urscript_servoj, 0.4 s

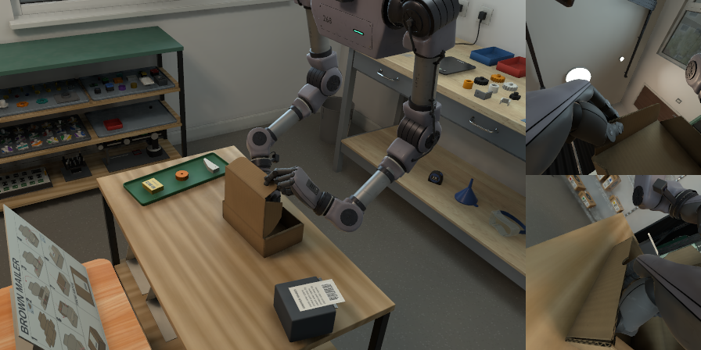R joints -20 -5 81 -134 53 55, 287 -34 799, 34 4 -94, 0 100 5, 44, tips 15 17 124, 23 76 125, 5 77 126, -11 40 66, -27 38 59. L joints -19 -2 74 -52 75 36, 341 68 991, 62 -73 -28, -10 28 -96, 0, tips 20 -43 122, 21 -56 127, 5 -50 124, -12 -41 56, -28 -39 52. Torso joints 624. Base. Camera 1006 969 1742, -49 -68 -54, -83 56 4
servoj([-0.3424, -0.0865, 1.4147, -2.3322, 0.9326, 0.9665]) # right
rq_move(138) # right
set_thumb([0.015, 0.017, 0.124]) # right
set_index([0.023, 0.076, 0.125]) # right
set_middle([0.005, 0.077, 0.126]) # right
set_ring([-0.011, 0.040, 0.066]) # right
set_little([-0.027, 0.038, 0.059]) # right
servoj([-0.3298, -0.0318, 1.2833, -0.9156, 1.3101, 0.6306]) # left
rq_move(255) # left
set_thumb([0.020, -0.043, 0.122]) # left
set_index([0.021, -0.056, 0.127]) # left
set_middle([0.005, -0.050, 0.124]) # left
set_ring([-0.012, -0.041, 0.056]) # left
set_little([-0.028, -0.039, 0.052]) # left
set_torso([0.624])
set_base([0.000, 0.000, 0.0000])

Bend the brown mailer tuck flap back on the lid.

servoj([-0.3382, -0.0848, 1.3851, -2.3242, 0.9135, 0.9484]) # right
rq_move(118) # right
set_thumb([0.018, 0.013, 0.124]) # right
set_index([0.024, 0.083, 0.126]) # right
servoj([-0.2228, -0.0475, 1.0004, -0.8647, 1.5472, 0.1828]) # left
set_thumb([0.020, -0.069, 0.108]) # left
set_index([0.019, -0.033, 0.117]) # left
set_middle([0.005, -0.035, 0.115]) # left
set_ring([-0.012, -0.043, 0.056]) # left
set_little([-0.028, -0.041, 0.050]) # left
set_torso([0.623])
set_base([0.000, 0.000, 0.0001])
